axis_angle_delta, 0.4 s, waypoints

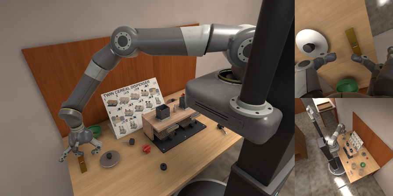R 479 528 51, 1 -1 -100, 48 88 0, 40, tips 0 -33 158, 30 124 157, 0 31 160, -30 122 160. Base. Camera -198 524 678, 76 -44 -48, -54 -84 -8

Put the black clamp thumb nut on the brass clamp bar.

position: 0.0 3.8 -1.5; rotation: -0.01 0.03 1.00 23.8; gripper: 4.0; thumb: 0.0 0.0 -0.1; index: 0.0 0.0 0.0; middle: 0.0 0.0 0.0; ring: 0.0 0.4 -0.4
base: 0.0 0.0 0.0
